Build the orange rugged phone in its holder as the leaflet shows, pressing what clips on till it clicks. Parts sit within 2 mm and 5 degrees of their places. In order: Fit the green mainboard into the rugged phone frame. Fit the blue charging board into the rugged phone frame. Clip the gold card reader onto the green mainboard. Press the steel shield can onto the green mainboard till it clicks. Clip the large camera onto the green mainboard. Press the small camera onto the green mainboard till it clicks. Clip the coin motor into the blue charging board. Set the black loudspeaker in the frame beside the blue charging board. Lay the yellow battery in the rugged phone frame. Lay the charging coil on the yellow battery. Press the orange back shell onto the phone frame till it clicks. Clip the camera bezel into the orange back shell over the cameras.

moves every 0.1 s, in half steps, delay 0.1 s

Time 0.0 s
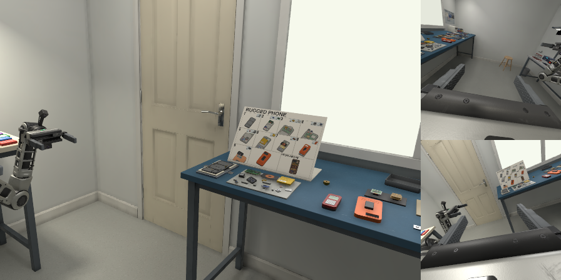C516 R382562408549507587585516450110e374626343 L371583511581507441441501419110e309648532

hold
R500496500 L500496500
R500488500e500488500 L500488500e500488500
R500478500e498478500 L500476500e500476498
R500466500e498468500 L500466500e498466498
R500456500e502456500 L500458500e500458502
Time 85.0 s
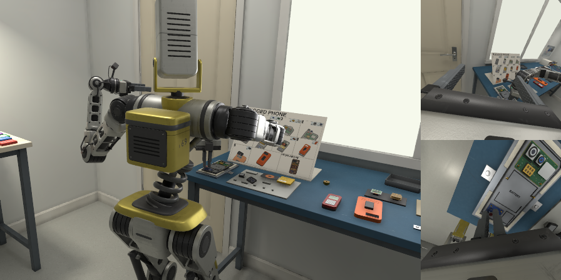C516 R505621569499600500598501519010e567572533 L435537595591507541541501409110e387602550

R500508500
hold
hold
R500508500
R500512500
R500520500
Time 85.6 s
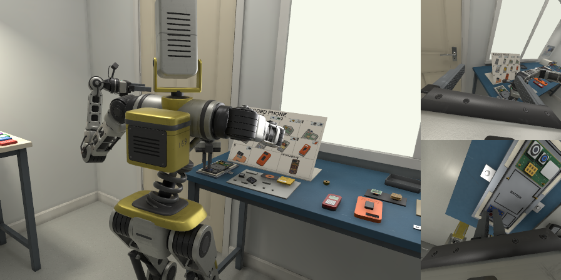C516 R505623569499600500598501518010e567572532 L435537594591507541541501409110e387602550

R500526500
R500528500
R500528500
R500526500
R500522500
R500512500
R500502500
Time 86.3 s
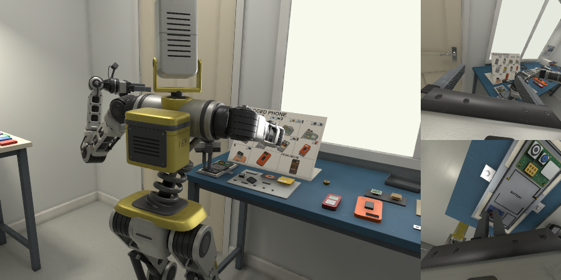C516 R505623569500600500598500518010e567572532 L435537594591507541541501409110e387602550

hold
R500500500
hold
hold
R500502500500500500510
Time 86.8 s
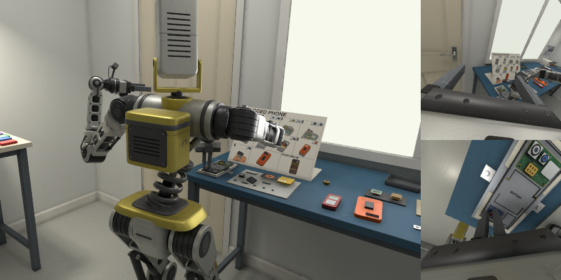C516 R505623569499600500598501518010e567572532 L435537595591507541541501409110e386602550

R500502500500500498505
hold
hold
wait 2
R500492500
R502480500
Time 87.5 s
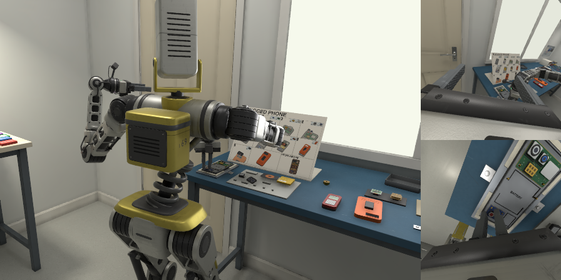C516 R505623569500600500598500518015e567572533 L435537595591507541541501409110e387602550

R507464497506502501500
R517458496512506501515
R546468488524516501500
R576484480533528501500
R598494475533536499500
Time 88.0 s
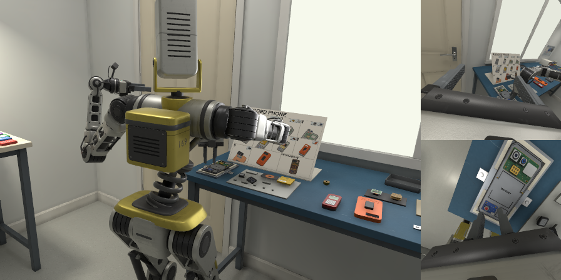C516 R510614568500599511599499512030e573569529 L435537595591507541541501409110e387602550

R609498471527540498500
R608502467525538497500
R600506467523536497500
R572516473519526498500
R542524485513514499500
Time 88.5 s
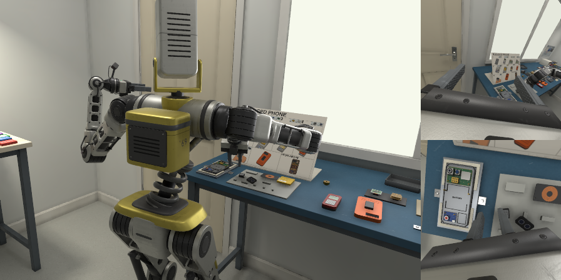C516 R538614560510593536597499476030e594569503 L435537595591507541541501409110e387602550

R520526494506506499500
R504520499
R500512500
hold
hold
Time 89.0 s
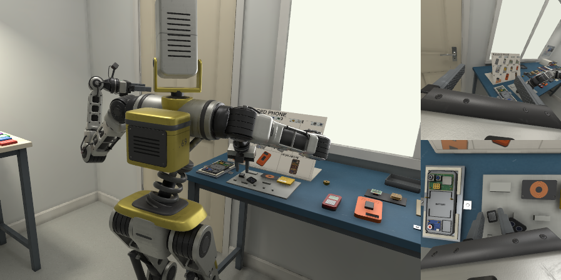C516 R544619557513590541595500470030e597572496 L435537595591507541541501409110e387602550

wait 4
R500506500500502500500
R500512500
R500514500
R500512500
R500508500
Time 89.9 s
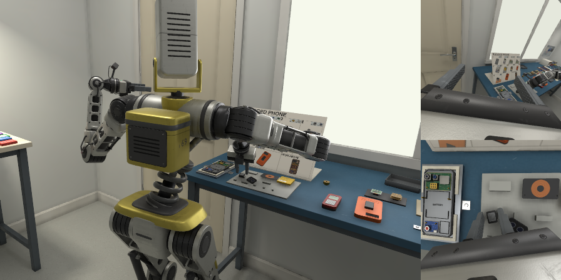C516 R544621557513591540595500469030e597573495 L435537595591507541541501409110e387602550

hold
hold
R500500500500502500469
hold
hold
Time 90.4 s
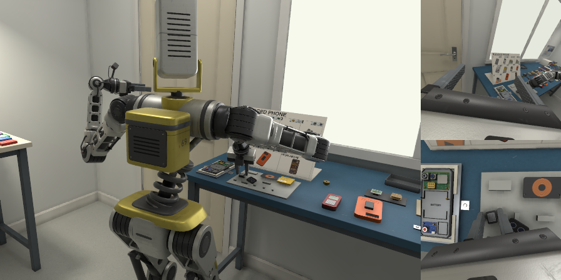C516 R544622557514591540595500468021e596573495 L435537595591507541541501409110e387602550

hold
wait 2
R500492500
R498482500
R493470503
R482464508498504502500
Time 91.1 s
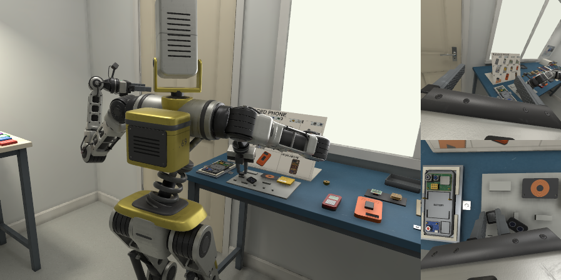C516 R543620557514591540595500468021e597573496 L435537595591507541541501409110e387602550

R455472517499512504500
R429484525499520504500e452510588
R410494527500524502500e427516605
R404500526500526498500e416498610
R420508521501522496500e422476593
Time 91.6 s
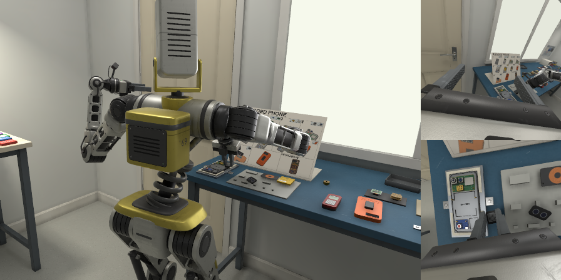C516 R526615563518591537588502453021e586574515 L435537595591507541541501409110e387602550

R441514516501516496500e442468565
R468516507502510498500e467476536
R489516502e489488512
Re500494502
hold
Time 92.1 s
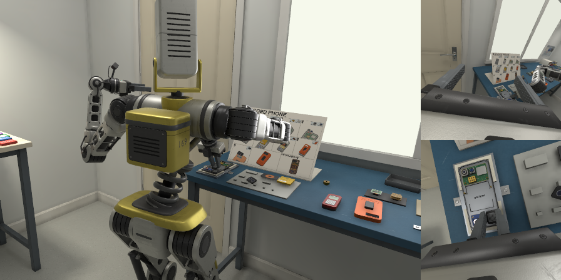C516 R515618566524590536583500444021e572568530 L435537595591507541541501409110e387602550

hold
hold
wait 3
R500504500
R500510502498500500500
R500514502
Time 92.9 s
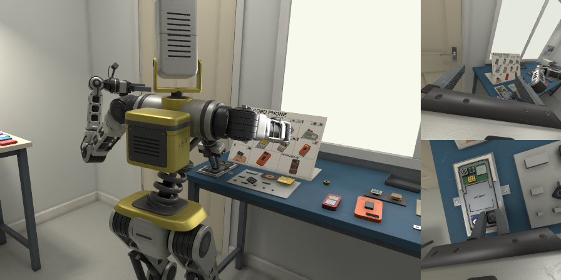C516 R515619566524590536583500444021e573568530 L435537595591507541541501409110e386602550

R500516500
R500516500
R500512500
R502506500
R500502500
hold
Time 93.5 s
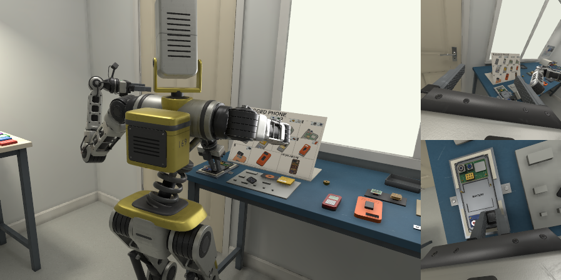C516 R515622566524590535583500444021e572570530 L435537595591507541541501409110e387602550

hold
R500502500500500500510
R500502500500500500505
hold
hold
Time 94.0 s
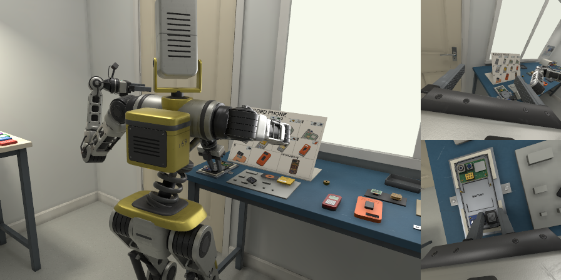C516 R515622566524590535583500444025e572570530 L435537595591507541541501409110e386602550

hold
hold
R500490500
R502478500
R506464499501500504500
R515456497500498508500
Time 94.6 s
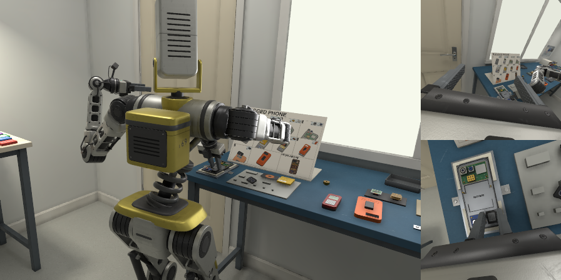C516 R515618566524591535583500444026e572569530 L435537595591507541541501409110e386602550

R542462495501496515500
R572476491503494523540
R599486489503494521500
R615490489503496515500
R622496484500498502500
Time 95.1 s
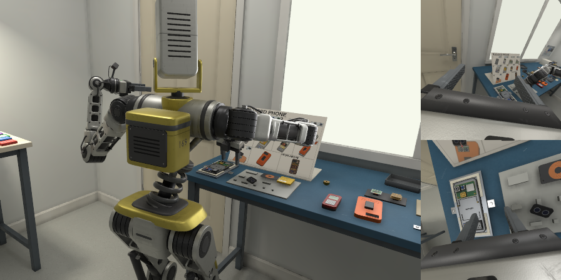C516 R534611564507592538584515448066e591564512 L435537595591507541541501409110e386602550

R626502477498502491500e546474394
R624506466495502485500e534472401
R621506455496502483500
R614506448496502483500
R609506444497502485500
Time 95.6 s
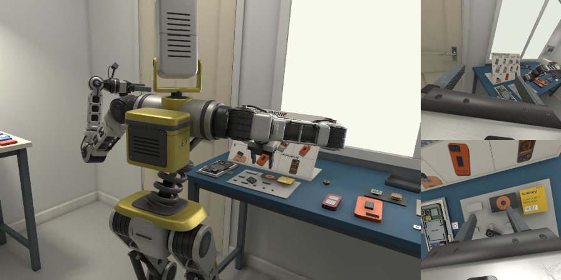C516 R571612553518592535585504447066e604558476 L435537595591507541541501409110e387602550

R596506454500502490500
R580510464
R552522479500500498500
R525532491
R509530498
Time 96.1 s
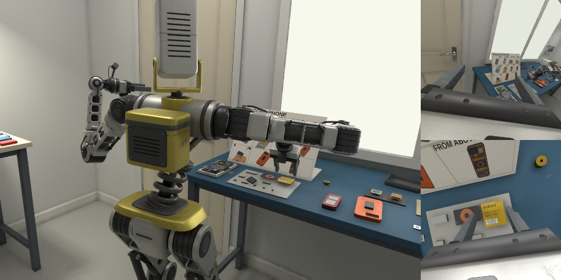C516 R589615545522591535585500447066e603555460 L435537595591507541541501409110e387602550

R500522500
hold
hold
hold
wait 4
R500506500
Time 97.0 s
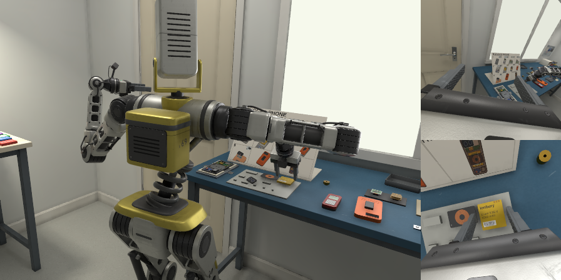C516 R589619545523591535584500446066e603556460 L435537595591507541541501409110e386602550

R500512502502500500500
R500516500
R500514500
R500508500
hold
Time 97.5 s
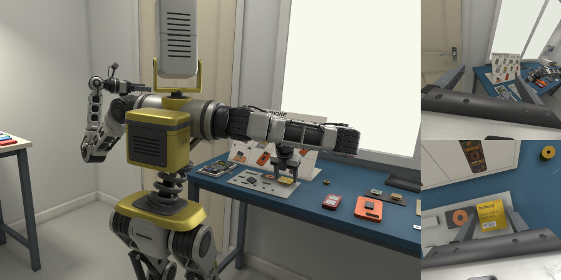C516 R589622545522591536584500446066e603557460 L435537595591507541541501409110e387602550

hold
R500500500500500500460
R500500500500500500460
R500500500500500500460
R500500500500500500490
R500500500500500500490
R500500500500500500490
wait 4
R500490500
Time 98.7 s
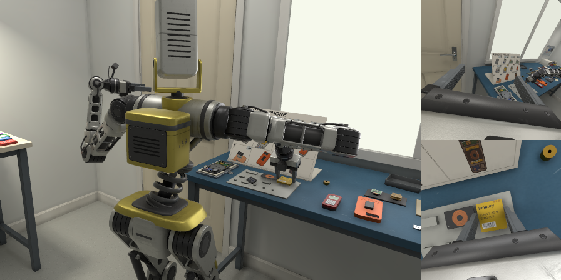C516 R589622545522591536584500446057e603557460 L435537595591507541541501409110e387602550

R500478500
R498462502
R490452506498500500500
R466460523e505496540
R440476540497500503500e507502571
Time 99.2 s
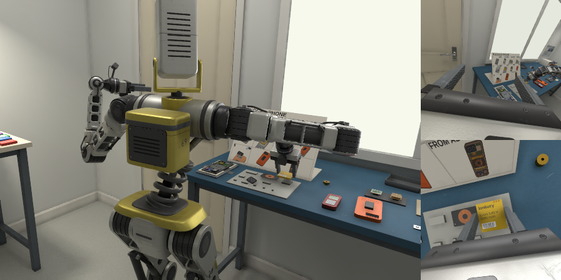C516 R587614546523591535584500446057e604556463 L435537594591507541541501409110e387602550

R416488553498500508500e504508591
R401494560501500513500
R390496560505498515500
R387496555507498516500
R386496550505498513500
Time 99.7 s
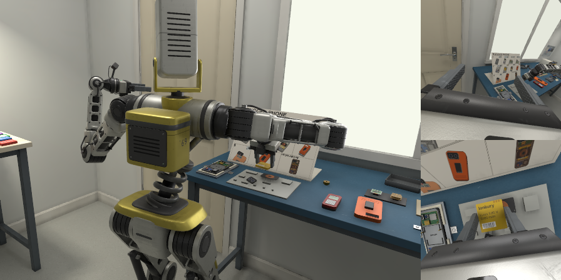C516 R564611560514592536584507447057e603559484 L435537595591507541541501409110e387602550

R387498547504500509500e460514604
R387500547502502498500
R390502545498502489500
R396506544496504483500
R409512541497504479500
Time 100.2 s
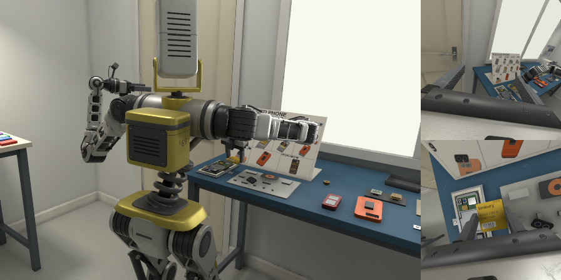C516 R530611574514592537584509446057e583564522 L435537595591507541541501409110e387602550

R436522529499502485500
R465528517501502494500
R487526505
R496520501
R500510500
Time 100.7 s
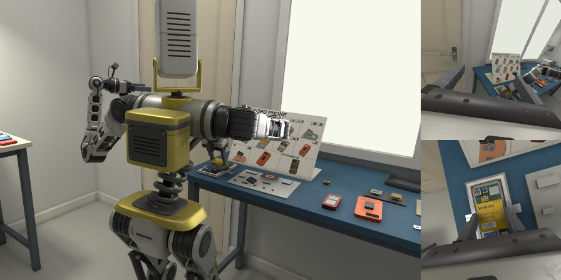C516 R518617580524590536583500444057e571566531 L435537595591507541541501409110e387602550

R500504500
hold
hold
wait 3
R500504500
R500508500
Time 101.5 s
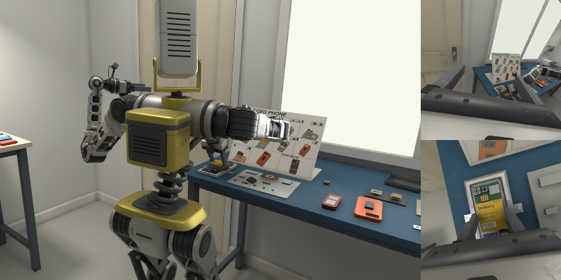C516 R518618580523590536583501444057e571567531 L435537595591507541541501409110e387602550

R500514500498500500500
R500516500
R500514500
R500510500
R500504500500500500500
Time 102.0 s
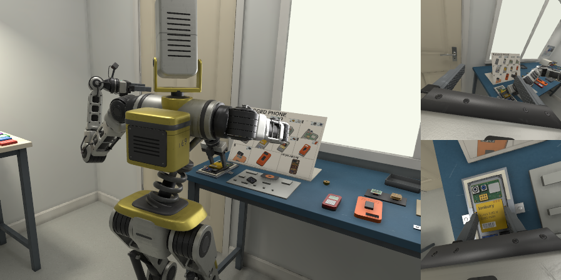C516 R518622580523591535583500444057e571569531 L435537595591507541541501409110e387602550

R500498500
hold
hold
R500498500500500500510
R500500500500500500505
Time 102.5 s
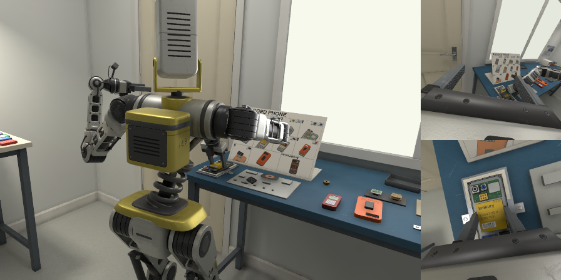C516 R518622580523591535583500444059e571569531 L435537595591507541541501409110e387602550

R500500500
hold
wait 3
R500490500
R500478500
R505464497499500504500e513476499
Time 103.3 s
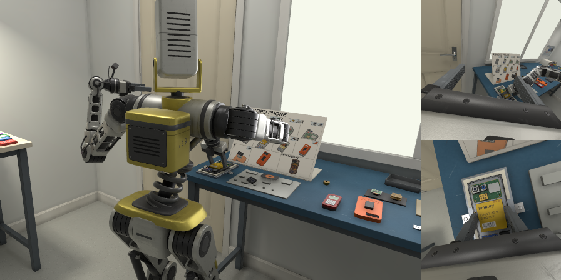C516 R518621580523591535583500444062e571568531 L435537595591507541541501409110e387602550

R516456493498498508520
R543460483498496516500
R572472471499494522500
R596484464500496518500
R608494458500496510500
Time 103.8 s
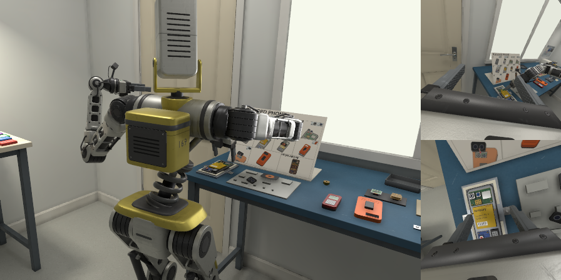C516 R530610575510593535584511447082e589563515 L435537595591507541541501409110e386602550

R610500455493498503500
R613504453484500497500
R613508451469500499500
R609510453460500505500e522474446
R591514459461500510500e511484468
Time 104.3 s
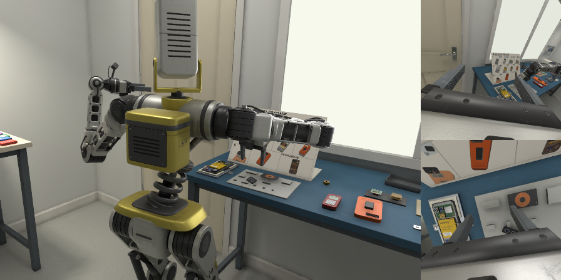C516 R558611563508597523584506447082e600560495 L435537595591507541541501409110e386602550

R567518468469500511500e507494479
R537530480482498508500e502504490
R516538493493500503500e498514498
R504534499498500500500
R500522500
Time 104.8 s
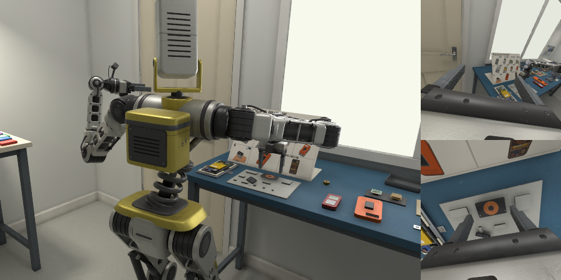C516 R574618556499600500584501446082e602559489 L435537595591507541541501409110e387602550

hold
hold
hold
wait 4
R500504500
R500508500
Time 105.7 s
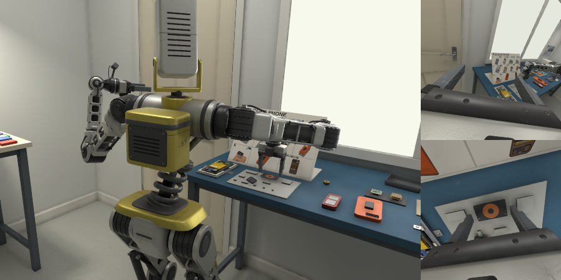C516 R574620556500600500585500447082e601561489 L435537595591507541541501409110e387602550

R500514500
R500518500
R500516500
R500510500
hold
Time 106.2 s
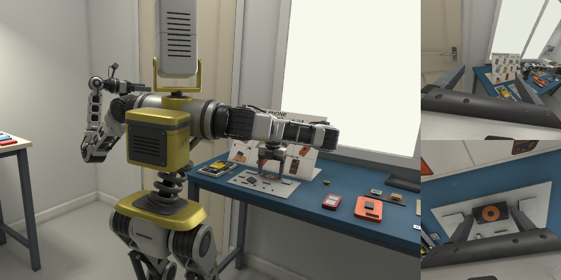C516 R574624556500600500585500447082e601562490 L435537595591507541541501409110e387602550

hold
R498500500500500500460
R500500500500500500460
R500500500500500500460
R500500500500500500490
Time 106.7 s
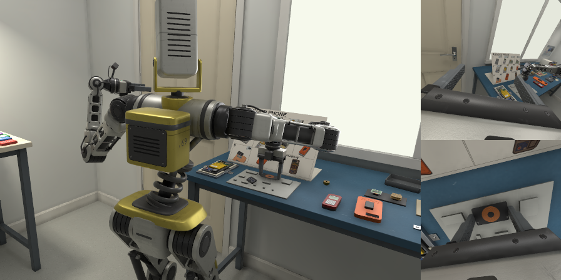C516 R574625556500600500585500447073e601562490 L435537595591507541541501409110e387602550

R500500500500500500490
R500500500500500500490
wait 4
R500490500
R500478500
R500462500
R500450502502498498500
R493452505512488492500
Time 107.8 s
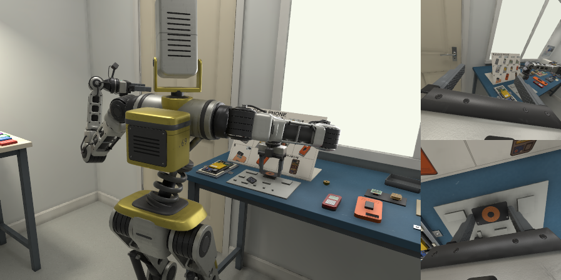C516 R574620556500600500585500447073e601561489 L435537595591507541541501409110e387602550

R486462509523474487500
R476474517531458478500
R467482521535444473500
R460486522528438474500
R459490519518438475500
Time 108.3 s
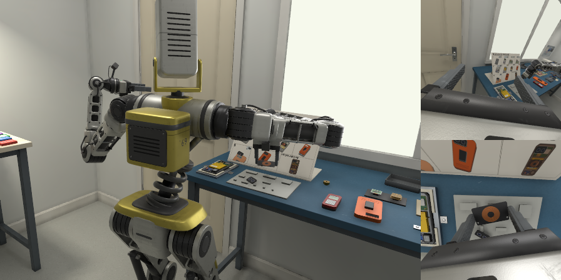C516 R568610560512596525597495475073e603558486 L435537595591507541541501409110e387602550

R459494519507438479500e495492523
R457496517498438481500
R458496515494438482500
R458496515494438480500
R458496515494438480500
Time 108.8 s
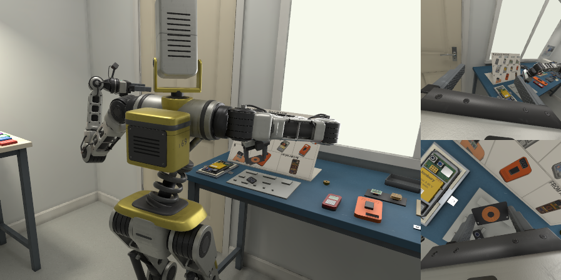C516 R557608564511592538591476533073e601557492 L435537595591507541541501409110e387602550

R458496515494438480500
R458496515496438481500
R458496515498438481500
R458498515498438479500e486484534
R458500515497438479500
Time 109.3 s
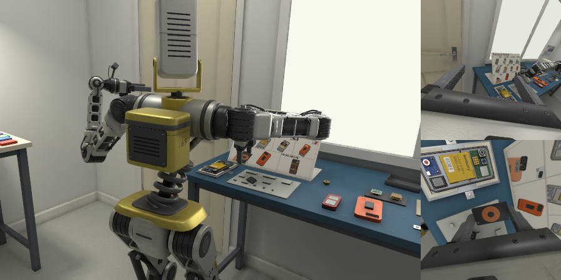C516 R545607569506592539551464578073e598555502 L435537595591507541541501409110e387602550

R458500515498438479500
R458500513498438479500
R460500516500438480500
R458500515498438479500
R458504515490438479500
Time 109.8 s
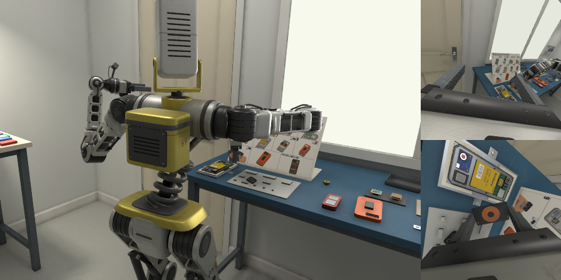C516 R533607573501592540490461591073e593551512 L435537595591507541541501409110e387602550

R460508516480438481500
R460514516467436482500
R460518514458436485500
R462520512459442489500
R471524510466454495500
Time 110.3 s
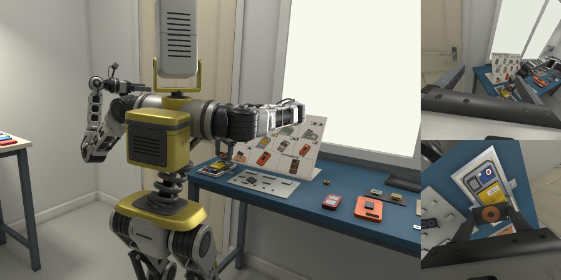C516 R521611577499599512429491570073e577549529 L435537595591507541541501409110e387602550

R482530506482472498500
R493534503496486499500
R500530500
R500520500
R500510500
